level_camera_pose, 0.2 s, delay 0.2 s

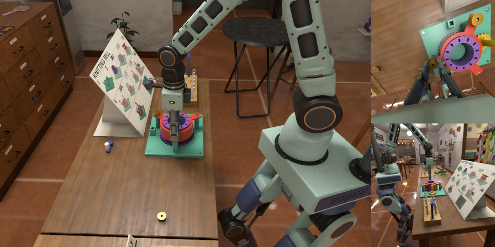R -33 611 708, 0 100 -1, 8 1 100, 24. Base. Camera 1573, 0 63 78, 100 0 0
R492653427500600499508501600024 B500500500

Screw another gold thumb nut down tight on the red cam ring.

R492653428500600499583500555000
